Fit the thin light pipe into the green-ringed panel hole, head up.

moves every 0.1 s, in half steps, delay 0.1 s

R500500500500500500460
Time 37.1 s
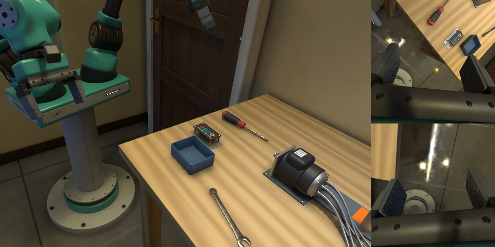C534 R434574369535588469443494418094 L524552490544581461478467408094

R506502503502506499460
R516506507505514497460
R529510511510524494460
R540512513516534491460
R553518520519546489460
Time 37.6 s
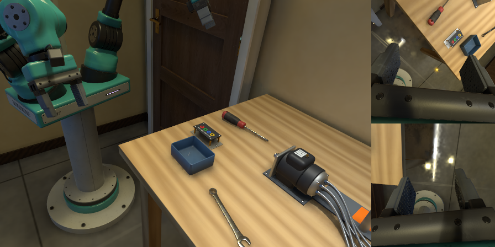C534 R438576370534589470432501426057 L524552490544581461478467408094

R565522524525558488460
R571524526527566487468
R568524525526566485500
R565524524524566486500
R563522524524566486500
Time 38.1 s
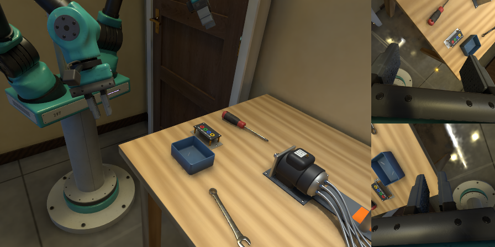C534 R456582377529592473405524477013 L524552490544581461478467408094

R563524524525568488500
R561524525523568489500
R560524523523568489500
R556522520521568488500
R553522520522568490500
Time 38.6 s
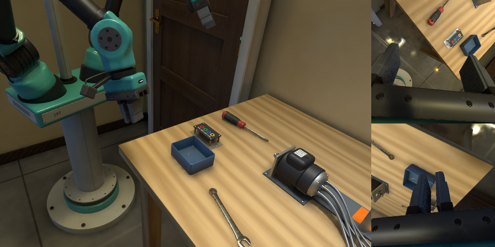C534 R473589383524594477416532544012 L524552490544581461478467408094

R552522521522570490500
R549524520520570491500
R546522519518570492500
R544520516518570492500
R542520517518570492500
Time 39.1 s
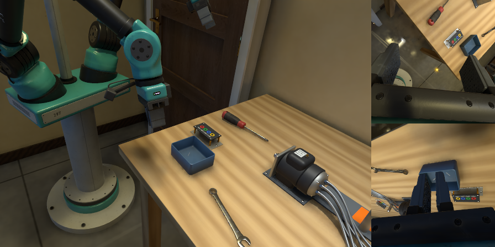C534 R487594388519596481466525591012 L524552490544581461478467408094

R540522516518568494500
R539522514518570494500
R536522514518570494500
R533520513516572495500
R531520514514572496500
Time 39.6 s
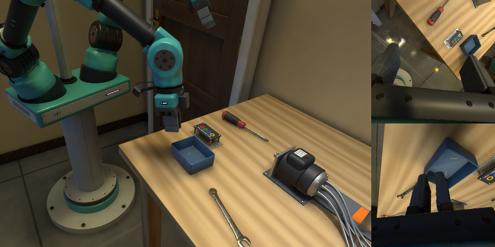C534 R497600392513598486532509594012 L524552490544581461478467408094

R529518513512570497500
R528520512513570499500
R526520508513570499500
R521520508513572499500
R519518509512572500500
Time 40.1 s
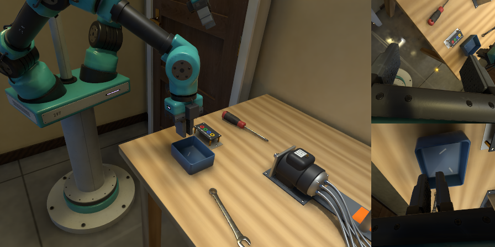C534 R505606396508599492585498553012 L524552490544581461478467408094

R518518508510570501500
R516520507509572504500
R510516506509566504500
R510514506506558503500
R506510503505546504500
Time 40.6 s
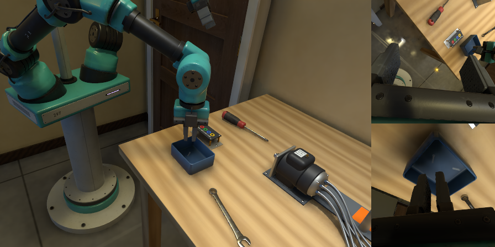C534 R509610398503600498599497490012 L524552490544581461478467408094

R504510502505536504500
R502506499503524501500
R501504502501516502500
R501502502
R500502500500502500500
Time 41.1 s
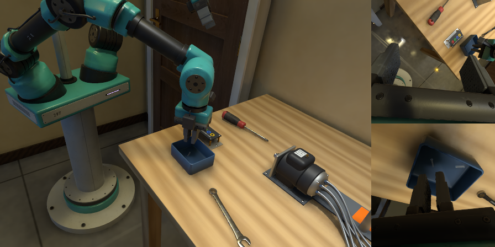C534 R510612398500600501593500464012 L524552490544581461478467408094

hold
R500500500
hold
R501510502
R499524503
R499542503
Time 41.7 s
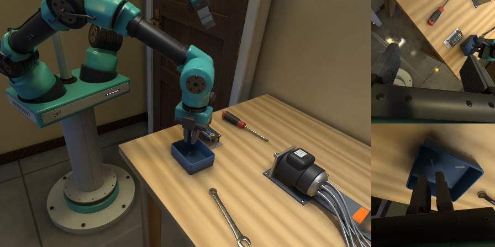C534 R510613398500600501593500464012 L524552490544581461478467408094

R498556501
R500554500
R500538500
R500520500
R500508500
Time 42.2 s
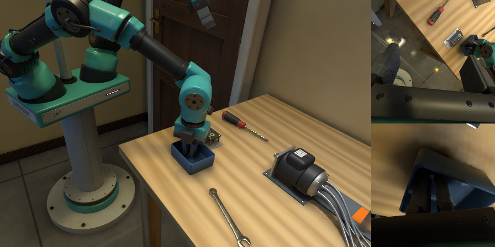C534 R510625399500600501593500464012 L524552490544581461478467408094

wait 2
R500500500
R500502500
R500504500
R500504500
R500504500
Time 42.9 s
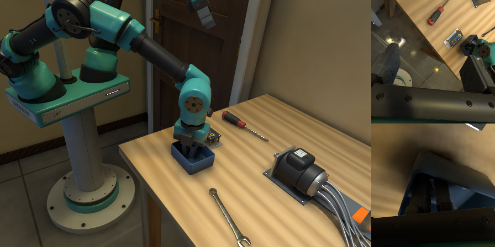C534 R510627399500600501593500464012 L524552490544581461478467408094

R500506500
R500506500
R500500500
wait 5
R500500500500500500488
hold
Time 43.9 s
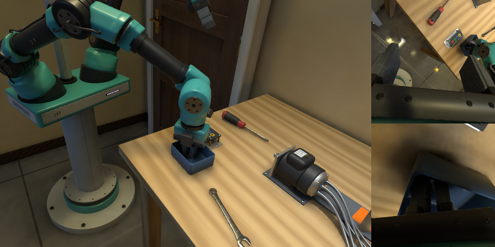C534 R510627399500600501593500464012 L524552490544581461478467408094

hold
hold
R500500496
R497498488
R496498481
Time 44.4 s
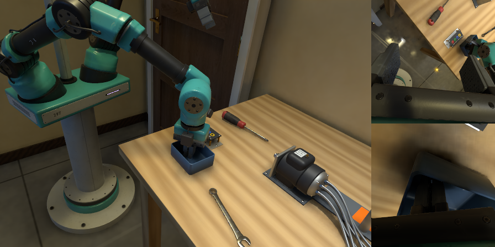C534 R510627398500600501593500464004 L524552490544581461478467408094

R496500481
R498502485
R499500491
R501500497500500500511
hold
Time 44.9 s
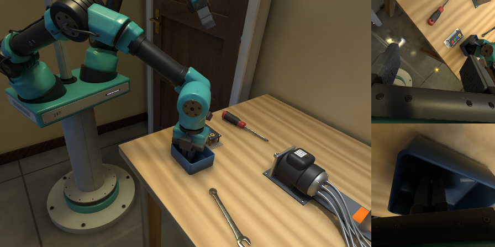C534 R509627394500600501593500464004 L524552490544581461478467408094

hold
hold
R501500502
R502498508
R505498513
R507498517
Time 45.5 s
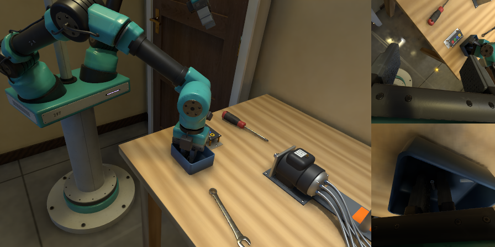C534 R509627395500600501593500464015 L524552490544581461478467408094

R506500518
R505502516
R503502510
R503504505
hold
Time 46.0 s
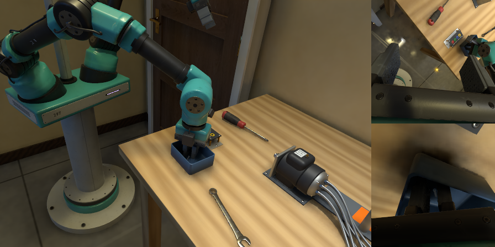C534 R511627399500600501593500464015 L524552490544581461478467408094

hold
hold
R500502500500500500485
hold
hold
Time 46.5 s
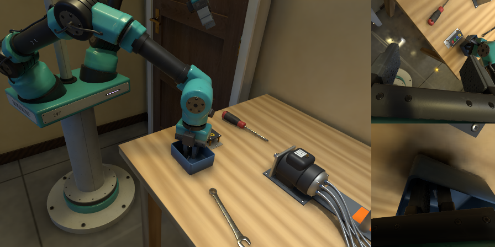C534 R511627399500600500593500464010 L524552490544581461478467408094

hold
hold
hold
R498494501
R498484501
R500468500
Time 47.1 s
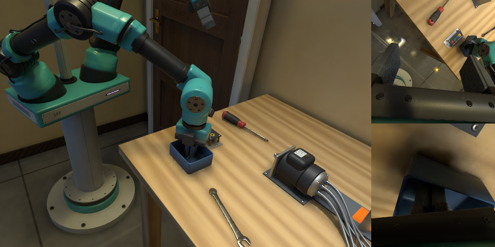C534 R511626399500600500593500464003 L524552490544581461478467408094

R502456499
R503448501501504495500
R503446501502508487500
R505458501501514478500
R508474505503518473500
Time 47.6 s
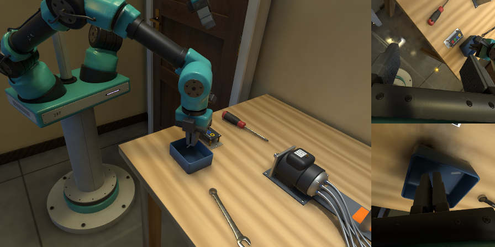C534 R512614399507600501591494460004 L524552490544581461478467408094

R508484509504520472500
R509482511505520469500
R510482513507520468500
R510484513508520470500
R509486516509520472500
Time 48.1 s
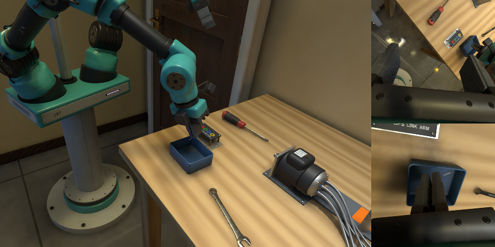C534 R514609402535594502577472443003 L524552490544581461478467408094

R509486520511520471500
R509486520511520471500
R510488522511520471500
R512488521513518471500
R511490523513518471500
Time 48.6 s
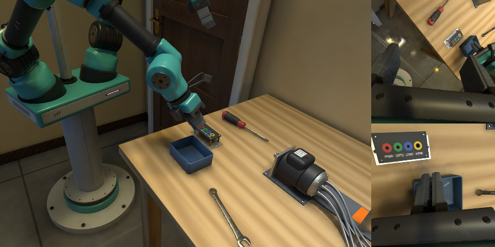C534 R517605408560580502555460427003 L524552490544581461478467408094

R511492523513518471500
R511492526516518472500
R510494524516518472500
R511496526516516472500
R510498524517516474500
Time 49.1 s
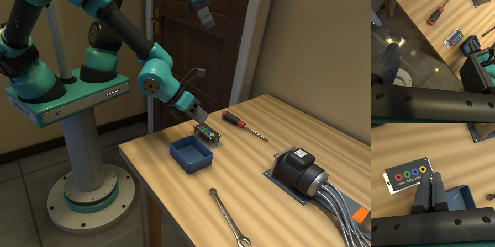C534 R520603414579561500531460413003 L524552490544581461478467408094

R510500524519516473500
R509502520519516473500
R508506518519514473500
R507508519519514473500
R507508517519516473500
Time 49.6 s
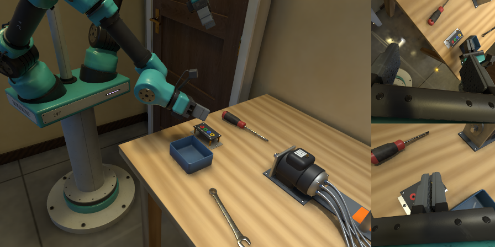C534 R523604420592539497509472404003 L524552490544581461478467408094

R506510515519516473500
R504514511519514473500
R503516510518512471500
R504518507519512473500
R502516503515512477500
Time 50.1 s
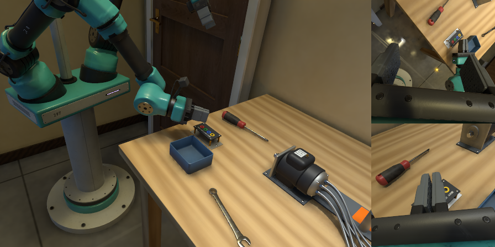C534 R524607424598515489491491401003 L524552490544581461478467408094

R501512502510508482500
R500508500507504489500
R500506500504504495500
hold
hold
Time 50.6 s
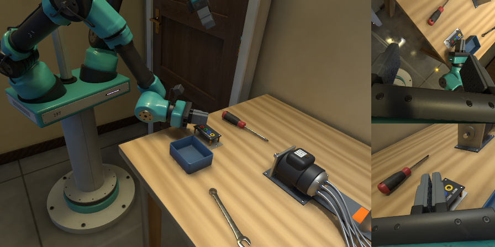C534 R524610424599505484484500401003 L524552490544581461478467408094

hold
R502504499
R502508499
R502508499
R500506500
R500504500
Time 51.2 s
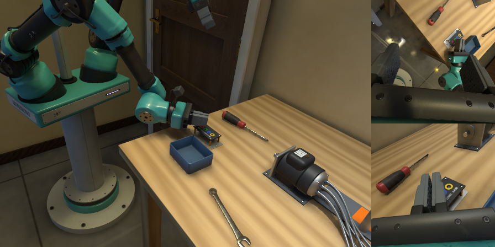C534 R524611424599505484484500401003 L524552490544581461478467408094

hold
hold
R501502502487498501500
R500502504476498503500
R500502504474498504500
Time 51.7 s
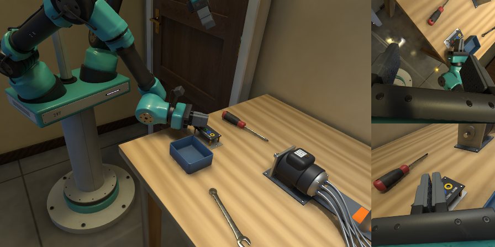C534 R525612424599505484485493401003 L524552490544581461478467408094

R501502506475498505500
R502502503483500503500
hold
R500500500498500501500
hold
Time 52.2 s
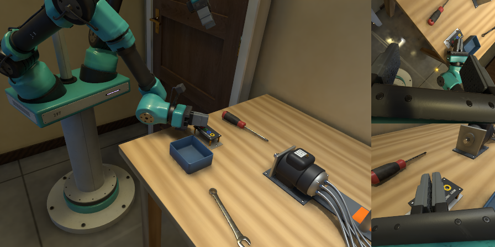C534 R525612425599505484485478404003 L524552490544581461478467408094

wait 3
R498502501
hold
R500502500
R500504500
hold
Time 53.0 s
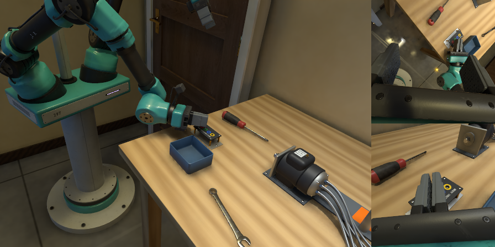C534 R525612425599505484486478404003 L524552490544581461478467408094

R500506500
R500506500
R500506500
R500506500
R500506500
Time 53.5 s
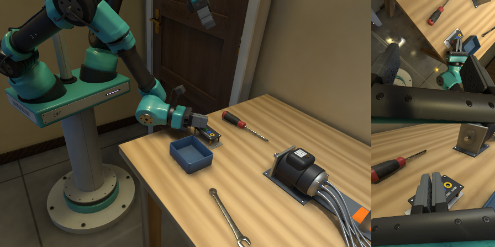C534 R525614425599505484486478404003 L524552490544581461478467408094

hold
hold
hold
R500500500500500500510
R500500500500500500509
hold
